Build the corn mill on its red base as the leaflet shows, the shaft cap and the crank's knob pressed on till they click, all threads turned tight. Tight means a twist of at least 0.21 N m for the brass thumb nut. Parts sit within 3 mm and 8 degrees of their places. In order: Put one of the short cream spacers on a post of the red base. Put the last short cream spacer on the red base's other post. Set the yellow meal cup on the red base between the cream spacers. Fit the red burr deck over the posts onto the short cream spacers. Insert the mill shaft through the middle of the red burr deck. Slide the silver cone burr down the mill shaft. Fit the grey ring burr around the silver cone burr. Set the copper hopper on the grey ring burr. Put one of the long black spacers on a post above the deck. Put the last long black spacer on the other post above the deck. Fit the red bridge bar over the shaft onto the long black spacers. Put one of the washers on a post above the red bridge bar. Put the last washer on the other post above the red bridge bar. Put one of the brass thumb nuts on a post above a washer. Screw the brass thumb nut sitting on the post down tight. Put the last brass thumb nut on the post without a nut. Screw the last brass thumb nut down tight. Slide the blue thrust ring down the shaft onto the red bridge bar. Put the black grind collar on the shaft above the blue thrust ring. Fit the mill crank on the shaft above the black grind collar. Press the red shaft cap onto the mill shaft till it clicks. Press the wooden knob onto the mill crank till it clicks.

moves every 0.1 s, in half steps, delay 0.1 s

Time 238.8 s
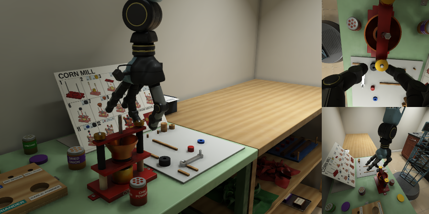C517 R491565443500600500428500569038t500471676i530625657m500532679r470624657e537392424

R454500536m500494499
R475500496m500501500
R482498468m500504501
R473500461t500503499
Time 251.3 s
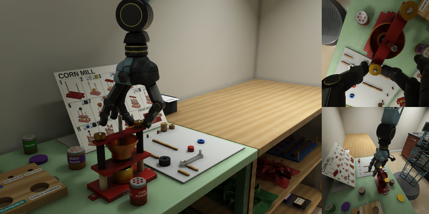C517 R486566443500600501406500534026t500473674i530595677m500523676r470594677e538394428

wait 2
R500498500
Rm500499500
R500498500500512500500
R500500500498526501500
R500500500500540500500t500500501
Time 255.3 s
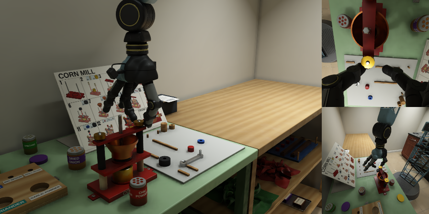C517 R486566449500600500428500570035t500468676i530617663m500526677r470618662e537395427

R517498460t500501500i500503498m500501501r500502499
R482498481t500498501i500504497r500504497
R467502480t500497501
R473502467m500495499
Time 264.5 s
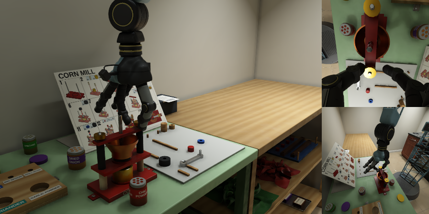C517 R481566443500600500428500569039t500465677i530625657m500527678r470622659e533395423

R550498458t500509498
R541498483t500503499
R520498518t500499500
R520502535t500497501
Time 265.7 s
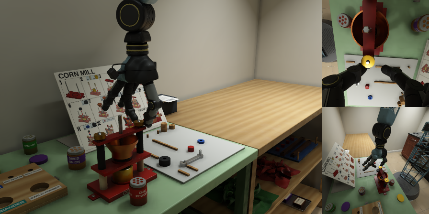C517 R486566449501600500428501569033t500467677i530625657m500524677r470622659e537395427

R464500466
R457500482t500506499
R471498490t500508498m500501500
R504498482t500509498
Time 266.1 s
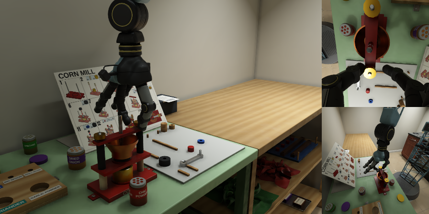C517 R481566443500600500428500569038t500465677i530625657m500527678r470622659e533395423

R528498483t500509498
R537500501
R530500519500486500500t500499500
R517502517500456500500t500497501e530504536
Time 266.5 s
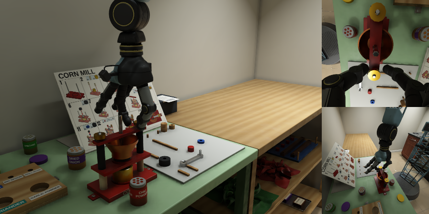C517 R484565441500600500428500570031t500473675i530625657m500527678r470622659e533393422

R507500506500432500500t500497501e530508540
R502500499499422498500e527510539
R500500500499420498500
R500502500500420500500
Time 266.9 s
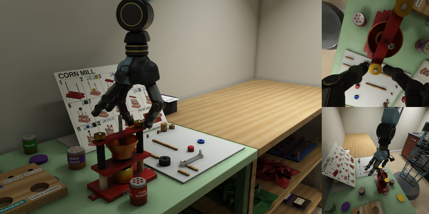C517 R486565443500600500407500536033t500471676i530625657m500527678r470622659e539394429

R501500502500434500500
R501500502500464500500
hold
hold
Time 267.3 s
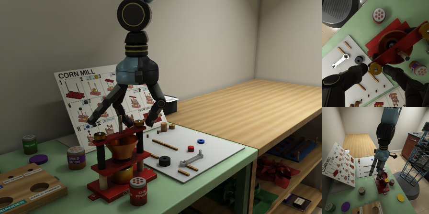C517 R486566443500600500400500493033t500471676i530625657m500527678r470622659e543396434

hold
Rt500502500m500498500r500503498
Rt500505500m500495500
Rt500505500m500495500
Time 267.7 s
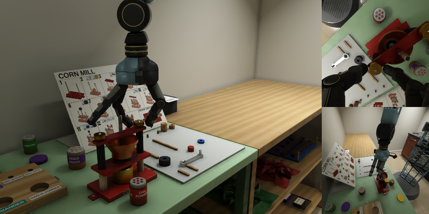C517 R486566443500600500400500493033t500471676i530625657m500527678r470623659e543396434

Rt500505500m500495500
Rt500503499m500494498
Rt500512495i500495504m500479492r500495504
R501500497t500520491i500493506m500468485r500493506
Rt500523490i500493506m500463482r500492506
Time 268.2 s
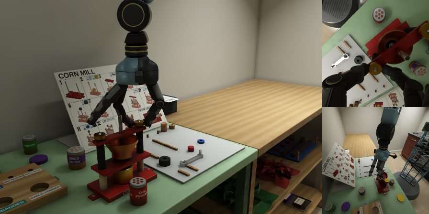C517 R486566443500600500400500493025t500476676i530624658m500524678r470623658e543396434

R501498497500502500500t500526488i500492506m500458478r500492506
R500498496499516498500t500529486i500492506m500453473r500492506
R500498496499536498500i500492506m500454473r500492505
R500498496497548499500t500528487i500492505m500456475r500492505
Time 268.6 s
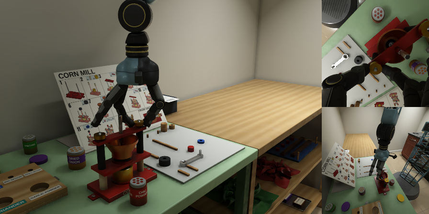C517 R486566444499600501400499498022t500477675i530614666m500522678r470613666e542396433

R499496496500552500500t500527487i500492505m500458476r500492505
R499496496500552500500i500493504r500492505
R499496496500552500500i500493504r500492504
R499496496499552498500m500457476r500492504
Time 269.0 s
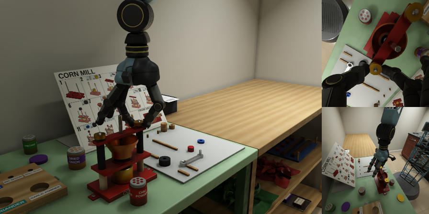C517 R486566443500600500405500531021t500477675i530604672m500522678r470604672e539395429

R499498496500554500500
R496498495500554500500t500528487i500497501r500496502
R495496491500552500500
R492496490500552500500i500497501m500460478
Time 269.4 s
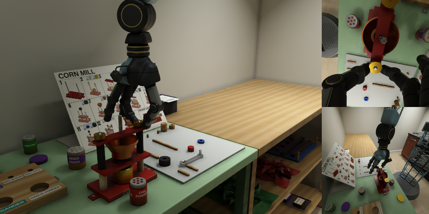C517 R487566444500600500422500563019t500478674i530599675m500520677r470596676e536394425

R489498489498550501500i500497501
R489496489498536501500t500526488m500461479
R488496492
hold
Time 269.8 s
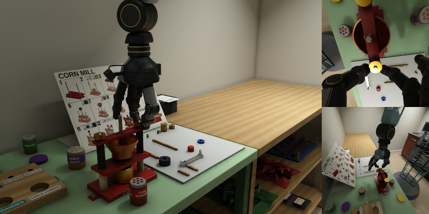C517 R488566444500600500445500584019t500478674i530595676m500520677r470595676e533393422

hold
Rt500515494m500477490
Rt500501500m500497500
Rt500499500m500500501
Rm500500499
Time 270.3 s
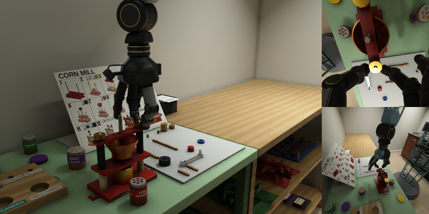C517 R487566444500600500446500584023t500476675i530595676m500521678r470595676e533393421

Rt500501499m500499499
Rt500500499
Rt500498499m500500499
R500500500
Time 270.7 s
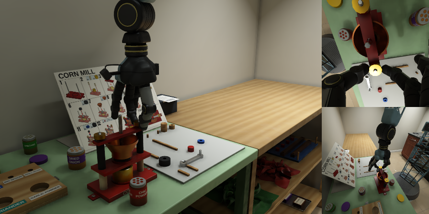C517 R486566443500600500447500585026t500474675i530595676m500524678r470595676e533393421

Rt500498500
Rt500499500m500500499
Rt500501500
hold
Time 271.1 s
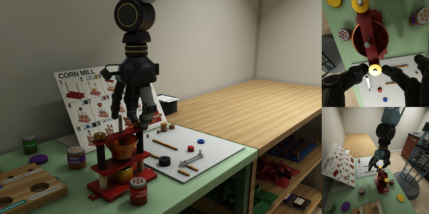C517 R486566443500600500447500585028t500473674i530595676m500524676r470595676e533393421

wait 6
Rt500500502i500530481m500501502r500530481
Rt500502502m500499502
Rt500503501m500498501
Rt500505500m500495500
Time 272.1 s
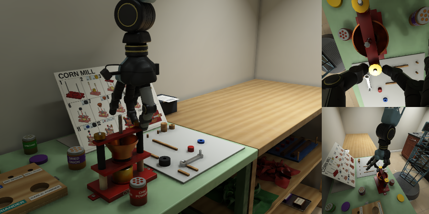C517 R486566443500600500447500585029t500473676i530618663m500525678r470618663e533393421

Rt500506498m500492497r500502498
Rt500519492i500497502m500472488r500498501
Rt500530485i500493506m500456475r500494505
Rt500531485i500490508m500455475r500492506
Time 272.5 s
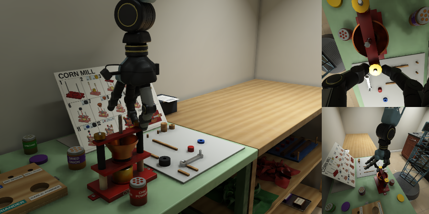C517 R486566443500600500447500585023t500476676i530623658m500522677r470622660e533393421

R500498500502492499500i500493506r500494505
R500498500502474499500i500495504r500496503
R500498500500458500500i500497502m500457476r500498501e518502521
R500498500498452501500
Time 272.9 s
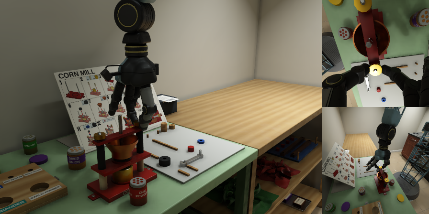C517 R486566443500600500441500581021t500477675i530611668m500521677r470611668e533393421

R501498502498452501500t500529486i500497502r500498501
R500498500500452500500i500497502r500495503
R500498500500452500500
R500498500500450500500m500457477r500495503
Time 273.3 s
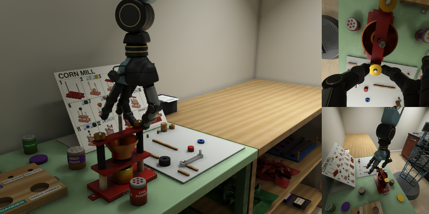C517 R486566443500600500419500558021t500477675i530608670m500521677r470607670e536394426

R500498500500460500500
R500498500500478500500
Rr500498501
hold
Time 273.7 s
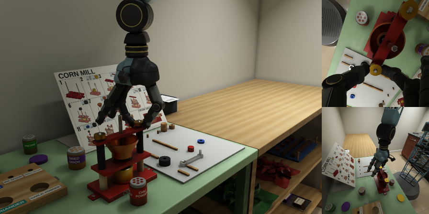C517 R486566443500600500406500535021t500477675i530607671m500521677r470603673e538395428

hold
Rt500517494m500475490
Rt500502500m500497500r500501500
Rt500499500m500500501
Rm500500499
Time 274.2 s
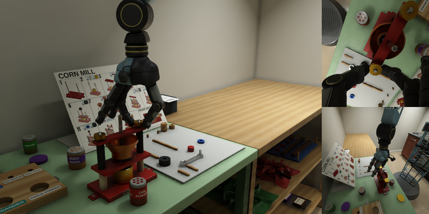C517 R486566443500600500406500535024t500475676i530607671m500523678r470603673e539395428

Rt500500499m500500499
Rt500500499m500500499
Rt500498499m500502499
Rt500497499m500502499
Rm500502500
Rt500499501i500505497r500506496
Rt500499501i500510493m500501501r500508495
Ri500513490m500501501r500515489
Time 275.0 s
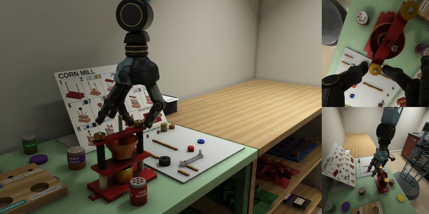C517 R486566443500600500406500535031t500471675i530608671m500526677r470604673e539395428

Ri500511491r500513490
Ri500508493m500501500r500509493
R500498500500506500500i500508493r500506495
R500498500500518500500i500505496r500505496
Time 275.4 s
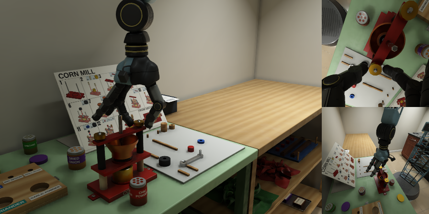C517 R486566443500600500406500535033t500471676i530618663m500527678r470616665e539395428

R500500500500534500500i500505496r500506494
R500500500500544500500
R500500500500546500500r500504497
R500498500500540500500i500502498r500503497
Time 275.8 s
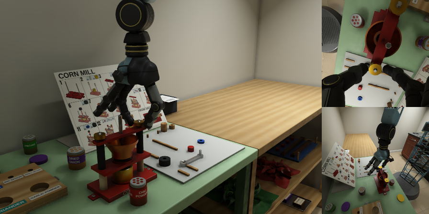C517 R486566443500600500415500553033t500471676i530623658m500527678r470620661e537394426

R500500500500528500500t500499500r500504496
R500500500500514500500
R500500500
hold
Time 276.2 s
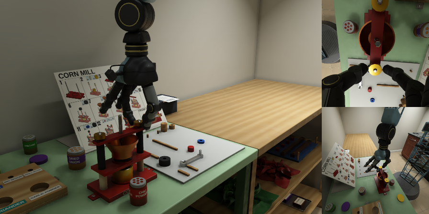C517 R486566443500600500428500569034t500470676i530623659m500527678r470624657e535394424

hold
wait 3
R503498501
R513498512
R525500521
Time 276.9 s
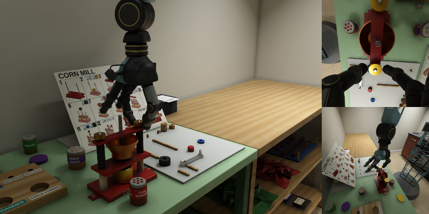C517 R486565443500600500428500569034t500470676i530623659m500527678r470625657e535393424

R535500508
R532500484
R509500478
R483500483
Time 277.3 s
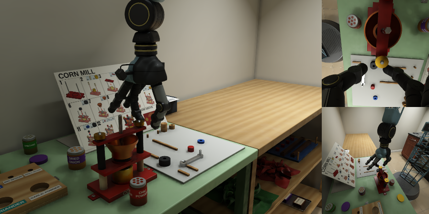C517 R492565443500600500428500569037t500470676i530623659m500530678r470625657e538392425

R470502481e485508493
R469500473m500495499e482504487
R480500465m500493499e485500482
R487500466e487500481
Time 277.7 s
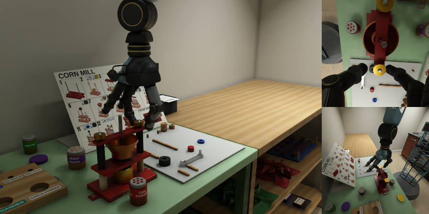C517 R487565440500600500428500570039t500470676i530623659m500532679r470625657e535392423

R469500503m500491498e489512500
R448500539m500489498e492528520
R467500544i500503497m500496499e502522523
R507502525m500502500e510506515
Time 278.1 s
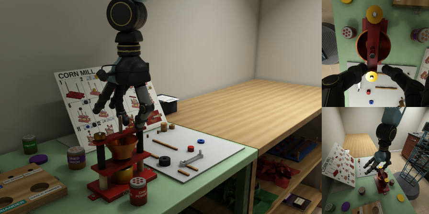C517 R480565442500600500428500569032t500469676i530623659m500524677r470625657e533394422

R531498520t500504500m500503501e518492513
R533498531m500503501e520496520
R522500541t500506499e519502523
R514500537t500508498e516502520
